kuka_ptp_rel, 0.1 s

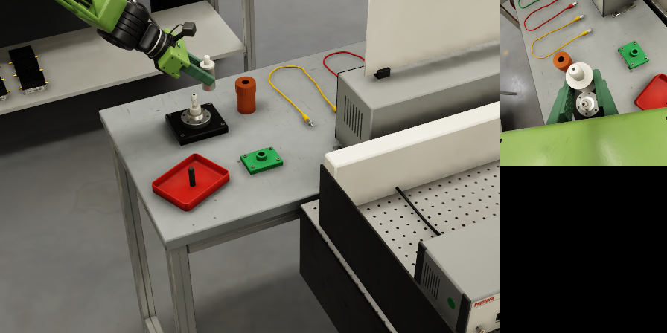R joints -12 34 106 -96 24 -59, 964 95 146, 69 -27 -68, -37 -93 0, 30. Torso joints 613. Camera 222 -1301 1191, 39 66 -64, 84 -53 -3

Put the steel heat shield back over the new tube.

PTP_REL {A1 -0.64, A2 -0.09, A3 0.92, A4 -1.92, A5 0.29, A6 2.20}
GRIP(22.2)
